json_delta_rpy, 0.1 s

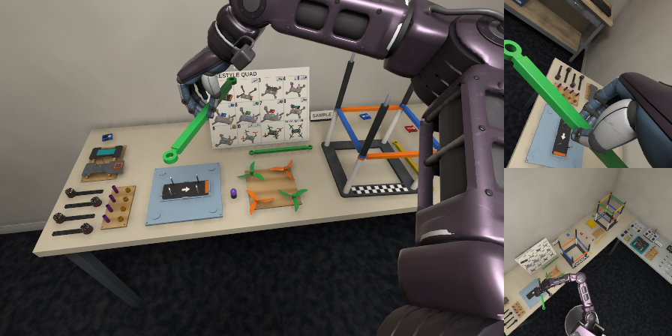R 512 -96 1219, 0 0 -100, 53 85 0, 9, tips 13 27 105, 17 49 105, 3 47 105, -10 45 103, -23 44 92. Base. Head -23 47. Camera 125 -30 1480, 63 -26 -73, -39 -92 0

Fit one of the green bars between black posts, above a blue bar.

{"arm": {"grip": 0.00}, "base": {"forward": 0.0, "left": -10.4, "turn_left": 0.3}}
